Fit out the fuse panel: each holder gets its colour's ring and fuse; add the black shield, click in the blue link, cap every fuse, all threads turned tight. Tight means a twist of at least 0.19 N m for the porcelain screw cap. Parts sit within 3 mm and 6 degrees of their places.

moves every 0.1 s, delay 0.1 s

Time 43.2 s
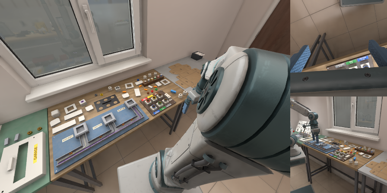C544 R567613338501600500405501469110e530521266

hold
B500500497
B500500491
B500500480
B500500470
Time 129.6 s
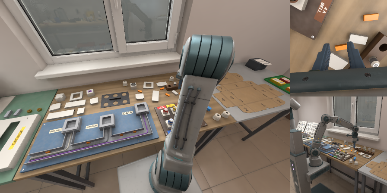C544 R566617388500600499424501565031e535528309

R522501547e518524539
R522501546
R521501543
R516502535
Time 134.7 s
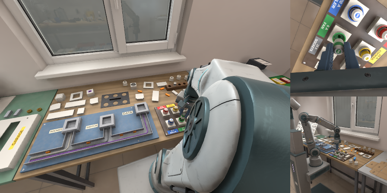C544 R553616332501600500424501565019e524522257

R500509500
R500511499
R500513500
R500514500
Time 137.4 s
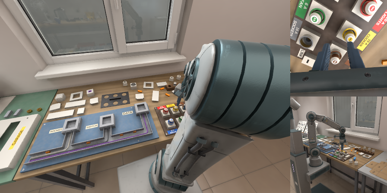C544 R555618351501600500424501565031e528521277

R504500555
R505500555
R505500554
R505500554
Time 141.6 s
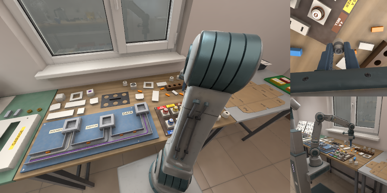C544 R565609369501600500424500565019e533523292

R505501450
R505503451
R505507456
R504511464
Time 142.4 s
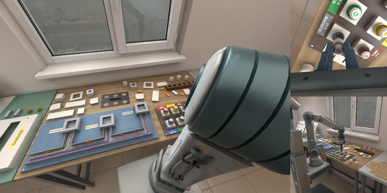C544 R568616336501600500424501565019e527521268

hold
hold
R500502500
R500505500
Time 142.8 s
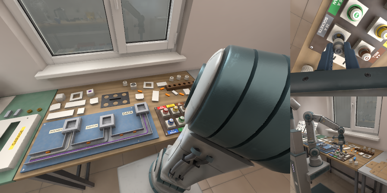C544 R568616336501600500424501565019e527521268

R500509500
R500512500
R500513500
R500513500
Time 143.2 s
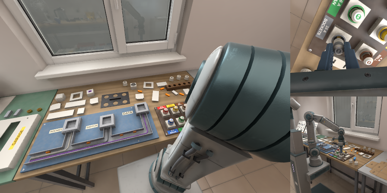C544 R568621336501600500424501565019e527521270

R500516500
R500518500
R500514500
hold
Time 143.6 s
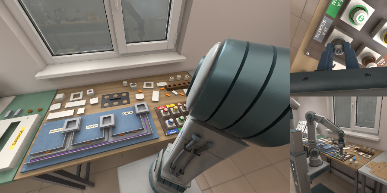C544 R569625336501600500424501565019e529521273

R500507500
R500503500
R500502500
hold
hold
R500502500500500500512
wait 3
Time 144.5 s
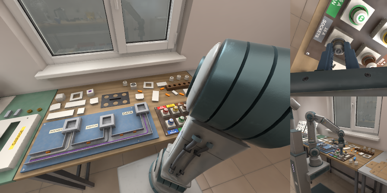C544 R568625336501600500424501565019e528521272

hold
hold
R500495500
R499486500500501500500
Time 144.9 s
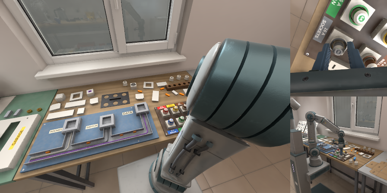C544 R568625336501600500424501565031e528521273

R492482503500502500500
R480484507500503500500
R467488512500504500500
R457493516500506500500
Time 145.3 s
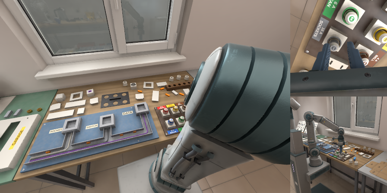C544 R564619337501600500426501567031e527521269

R451497519500507501500
R449499520500508501500
R449500520500508500497
R449500519500508500500
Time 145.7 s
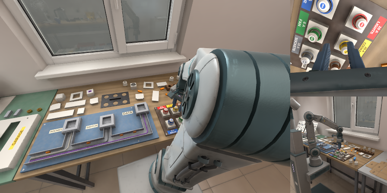C544 R544617345501600500433501574031e525521268

R449500519500508501500
R449500520500509501500
R449501520500509500500
R449500519500509500500
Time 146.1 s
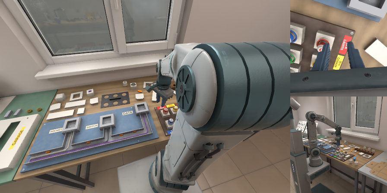C544 R522617354501600500443501582031e525521275

R449500519501509501500
R449500519501509501500
R449500519500509500500
R449500519500509500500
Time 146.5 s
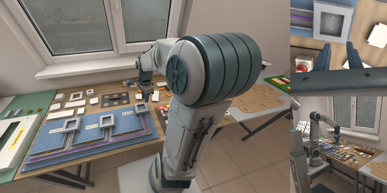C544 R499617363501600500454500589028e523522287

R449501520500509501497
R449500520501508501500
R449501520501508500500e486513535
R449501519500508500500
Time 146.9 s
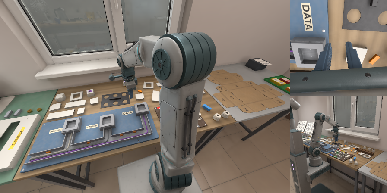C544 R477617371501600500466500594025e518525301

R451505519500507501500
R453510518501506501500
R463516514501505500500
R478521509500503500500
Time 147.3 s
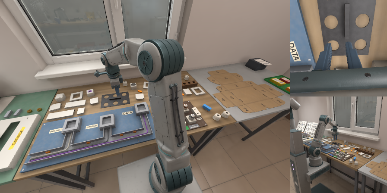C544 R456619380500600500477500597025e509533316

R490518504
R497509501
hold
hold
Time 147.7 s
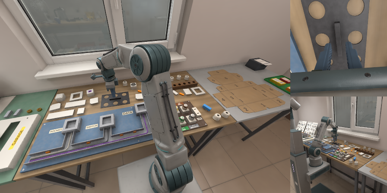C544 R449626382501600500480500598025e505537322

hold
hold
R500508500500501500500
R500516500500501500497
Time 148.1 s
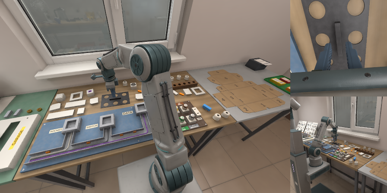C544 R449626382500600500480500598025e505537322

R500519500
R501517500
R501513500
R500509501
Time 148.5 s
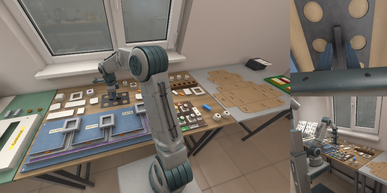C544 R449634382500600500480500598022e504539324

R500504500
hold
hold
R500500500500500500478
hold
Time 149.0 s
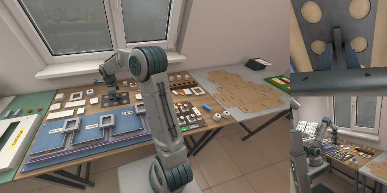C544 R449636382500600500480500598022e503539324

hold
hold
hold
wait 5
R500489500
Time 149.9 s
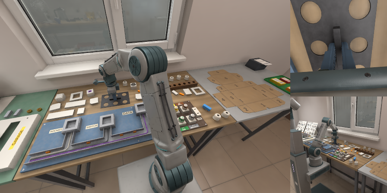C544 R449636382500600500480500598011e503539324

R501477500
R507465497e511489488
R515461494
R529466489500499500500
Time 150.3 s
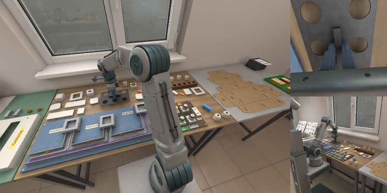C544 R450627382500600500480500598011e506537321

R541476484
R549487481
R551495480
R551499480
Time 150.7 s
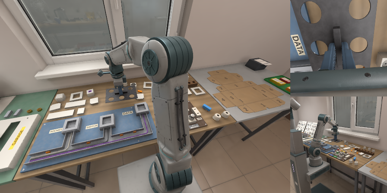C544 R466616375500600501479499598011e515528308

R551500480500499500500
R550500480
R550500480
R551499480499499499500
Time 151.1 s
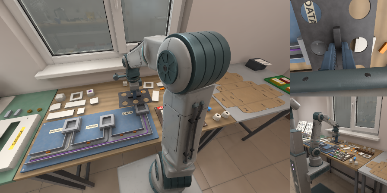C544 R489616366500600501478499598011e522523292

R551499480
R551500480
R551500480500499500500
R551499480
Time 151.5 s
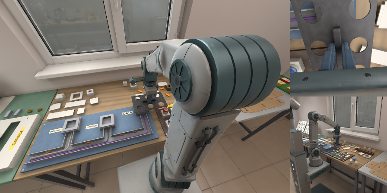C544 R511616357500600500477500597011e524521279

R551499480
R550500480
R549501481
R545502483
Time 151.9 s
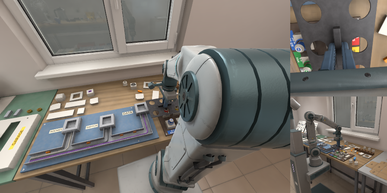C544 R533616348500600500476500597011e525521269

R538504485
R526508490500499499500
R515512495
R506516499
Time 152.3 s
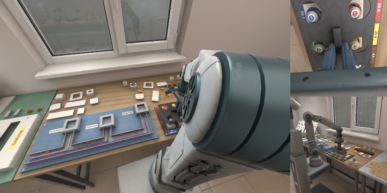C544 R549618342500600500476500597011e525521267

R502517500
R500511500
hold
hold
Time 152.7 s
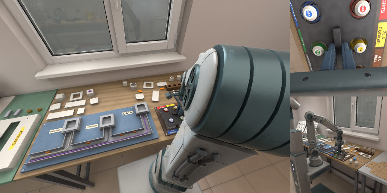C544 R551625341501600500476501597011e526521270

R499501500
R499502501
R500503501
R500503500
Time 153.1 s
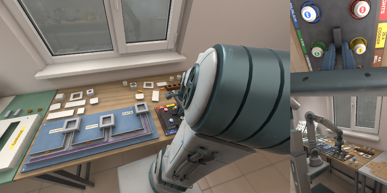C544 R550625342501600500476500597011e526521270

R500504499
R500505499
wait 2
R500504499
R500503499
hold
R500503498
hold
R501503499
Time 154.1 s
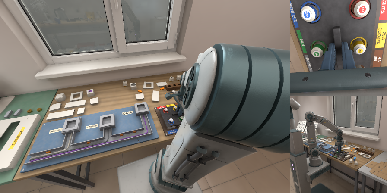C544 R550626341501600500475500597011e526521271

hold
R501500501
R500500501500500500500
hold
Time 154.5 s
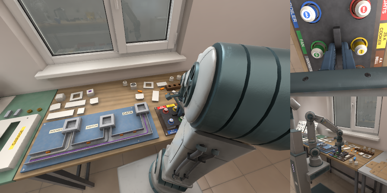C544 R551626341500600500476500597011e527521271

R499499501
hold
R499500500
R499500499
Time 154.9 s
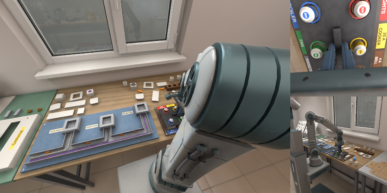C544 R550626342501600500476500597011e527521271

R500500499
R501500499
R501501500
hold
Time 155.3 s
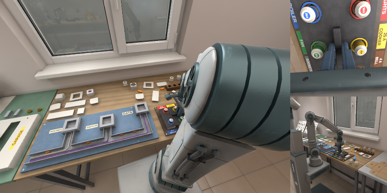C544 R550626341501600500476500597011e527521271

R500501500
hold
hold
hold
R500502501
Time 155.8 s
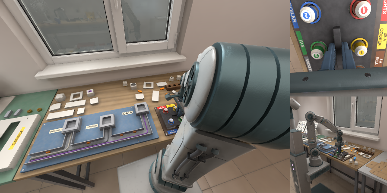C544 R550627341501600500476500597011e527521271

R500505501
R500505500
R500503499500500500510
R500501500500500500509
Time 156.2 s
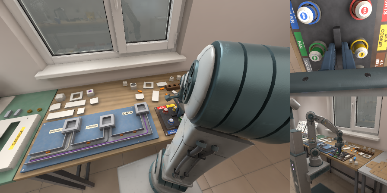C544 R550628342500600500476500597011e527521273

R500501500
hold
hold
hold
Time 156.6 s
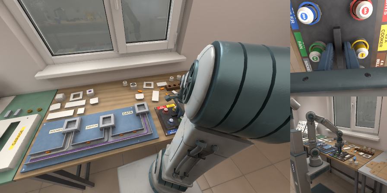C544 R550629341500600500476500597020e527521273

R500499500
R500491500
R501482500
R502479500
R506481502500499500504
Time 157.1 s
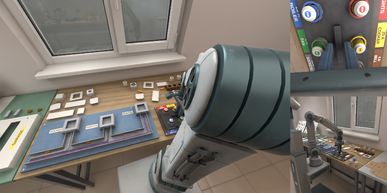C544 R551624341501600500476500597020e526521270

R517486506500496500500
R529491510500493500514
R539495513500491500500
R545497515500489500524
